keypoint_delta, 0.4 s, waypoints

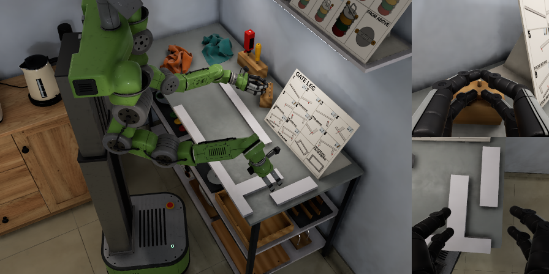R 227 1303 1006, 32 93 20, 52 0 -85, 90, tips 18 -53 147, 18 53 146, -18 53 147, -18 -53 146. L 281 1368 1616, 96 26 -13, -13 0 -99, 0, tips 18 6 146, 18 -6 146, -18 -11 147, -18 8 147. Base. Camera 1463, -1 73 68, 100 1 0

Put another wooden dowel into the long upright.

R500500500498500504502500496t500500500i500500500m500500500r500500500 L500494500t500496498i500506497m500509496r500491496 B500500500
